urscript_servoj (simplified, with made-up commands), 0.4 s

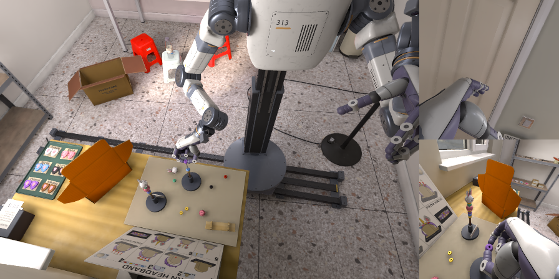R joints -11 29 -14 125 -21 -102 122, 410 -362 199, 47 -5 -88, -10 -99 0, 4, tips 18 33 107, 18 59 109, 6 44 67, -10 41 60, -22 40 55. L joints 59 16 -22 122 30 -88 84, 571 42 678, 42 -78 -46, -91 -34 -25, 96, tips 15 12 123, 21 -106 124, 4 -106 125, -13 -107 122, -28 -104 102. Torso joints 897. Base. Camera 833 -199 1032, -54 -8 -84, -7 100 -5
right: servoj([-0.1842, 0.5037, -0.2386, 2.1840, -0.3609, -1.7716, 2.1250])
right: rq_move(245)
right: set_thumb([0.018, 0.033, 0.107])
right: set_index([0.018, 0.059, 0.109])
right: set_middle([0.006, 0.044, 0.067])
right: set_ring([-0.010, 0.041, 0.060])
right: set_little([-0.022, 0.040, 0.055])
left: servoj([1.0349, 0.2757, -0.3880, 2.1271, 0.5183, -1.5436, 1.4639])
left: rq_move(0)
left: set_thumb([0.015, 0.012, 0.123])
left: set_index([0.021, -0.106, 0.124])
left: set_middle([0.004, -0.106, 0.125])
left: set_ring([-0.013, -0.107, 0.122])
left: set_little([-0.028, -0.104, 0.102])
set_torso([0.897])
set_base([0.000, 0.000, 0.0000])

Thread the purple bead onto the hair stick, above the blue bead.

right: servoj([-0.1892, 0.4999, -0.2415, 2.1706, -0.3664, -1.7568, 2.1331])
right: rq_move(255)
right: set_thumb([0.018, 0.035, 0.105])
right: set_index([0.019, 0.056, 0.107])
set_base([0.000, 0.000, -0.0002])
